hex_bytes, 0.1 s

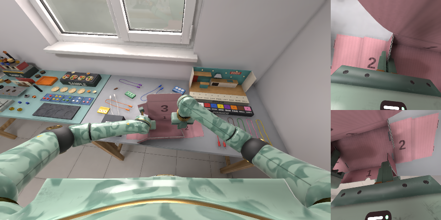R 80 571 291, -6 100 3, 100 6 4, 0. L -109 635 337, 0 88 47, 100 0 1, 2. Base. Head 0 54. Camera 652, 0 81 58, 100 0 0

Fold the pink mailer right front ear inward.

7F58518127EB81F800FFF800800800800800800FFF800800800800800
